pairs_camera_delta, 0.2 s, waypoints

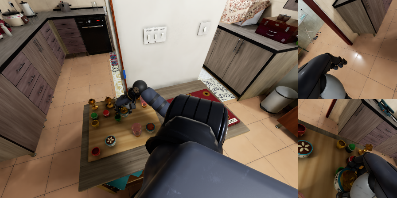R -149 79 726, 0 68 73, -99 -8 7, 51, tips 15 13 125, 21 79 126, 4 80 126, -12 72 122, -27 74 109. L -470 447 170, 0 68 73, 96 21 -20, 96, tips 15 12 123, 21 -106 124, 4 -106 125, -13 -107 122, -28 -104 102. Base. Head -61 47. Camera 726, 0 -68 -73

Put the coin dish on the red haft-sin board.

R: position x=+48 y=-25 z=+10 rotation rx=+0.0 ry=+5.1 rz=+5.5 grip=-15 thumb thumb_x=+1 thumb_y=+18 thumb_z=-2 index index_x=-1 index_y=-12 index_z=-1 middle middle_x=+0 middle_y=-6 middle_z=-1 ring ring_x=+0 ring_y=+0 ring_z=+0 little little_x=+0 little_y=+0 little_z=+0 | L: position x=+0 y=+0 z=+0 | base forward=+0 left=+0 turn_left=+0.0
